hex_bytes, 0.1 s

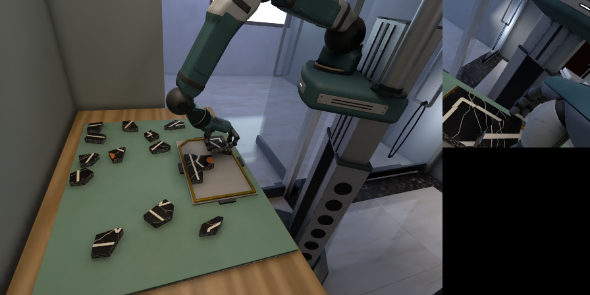R 45 445 675, 12 97 20, 97 -16 20, 58, tips 14 6 124, 21 74 126, 4 83 126. Base. Camera 515, 6 56 83, 99 -11 0

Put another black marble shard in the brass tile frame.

8067FD81A7FA7FC7F98DF800800800800800800800800800800800800
